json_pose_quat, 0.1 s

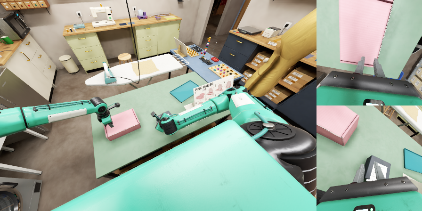R 466 -203 150, 66 -5 -75, 48 -75 46, 30. L 579 110 151, 0 1 -100, -100 -3 0, 27. Base. Head -25 52. Camera 123 -32 806, 56 -27 -79, -43 -90 0
{"right": {"position": [0.466, -0.203, 0.150], "rotation": [0.145, 0.878, 0.325, 0.321], "gripper": 0.030}, "left": {"position": [0.579, 0.110, 0.151], "rotation": [0.003, -0.719, 0.695, 0.002], "gripper": 0.027}, "base": [0.000, 0.000, 0.000], "head": [-0.444, 0.903]}

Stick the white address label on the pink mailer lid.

{"right": {"position": [0.434, -0.232, 0.149], "rotation": [0.208, 0.800, 0.451, 0.338]}, "left": {"position": [0.614, 0.136, 0.150], "rotation": [0.004, -0.718, 0.696, 0.003], "gripper": 0.009}}
